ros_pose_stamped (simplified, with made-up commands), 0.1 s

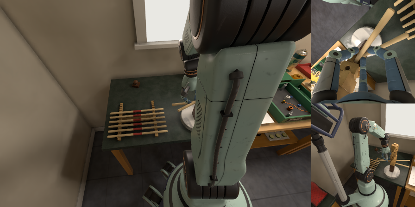R 130 -282 199, -28 -3 -96, 89 -39 -24, 26, tips 0 -21 147, 18 10 147, -18 10 147. Base. Head -52 51. Camera 22 150 682, 39 -49 -78, -79 -62 0
pose: {position: {x: 0.1295, y: -0.2822, z: 0.1985}, orientation: {x: -0.825, y: -0.547, z: 0.126, w: 0.063}}
gripper: {position: 0.0257}
thumb: {thumb_x: 0.0000, thumb_y: -0.0208, thumb_z: 0.1469}
index: {index_x: 0.0183, index_y: 0.0104, index_z: 0.1467}
middle: {middle_x: -0.0180, middle_y: 0.0103, middle_z: 0.1469}
base: {forward: 0.0000, left: 0.0000, turn_left: 0.000}
head: {pan: -0.907, tilt: 0.891}

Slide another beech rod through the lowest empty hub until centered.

pose: {position: {x: 0.1303, y: -0.2816, z: 0.2015}, orientation: {x: -0.825, y: -0.547, z: 0.126, w: 0.063}}
gripper: {position: 0.0254}
thumb: {thumb_x: 0.0000, thumb_y: -0.0215, thumb_z: 0.1472}
index: {index_x: 0.0179, index_y: 0.0100, index_z: 0.1468}
middle: {middle_x: -0.0181, middle_y: 0.0101, middle_z: 0.1470}
base: {forward: -0.0001, left: 0.0000, turn_left: 0.000}
